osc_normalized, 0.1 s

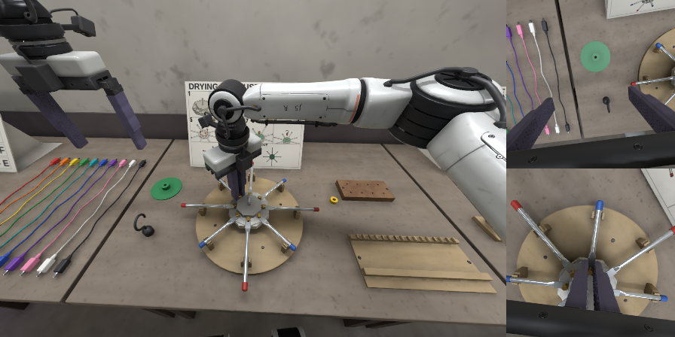R 455 13 846, 0 0 -100, 62 -79 0, 9. L 492 289 1008, 0 0 -100, -11 -99 0, 128. Base. Camera 152 -6 1223, 73 -6 -68, -8 -100 0

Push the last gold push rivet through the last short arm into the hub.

[0.000, -0.001, -0.007, 0.000, 0.000, 0.000, 0.99, 0.000, 0.000, 0.000, 0.000, 0.000, 0.000, -1.00, 0.000, 0.000, 0.000]
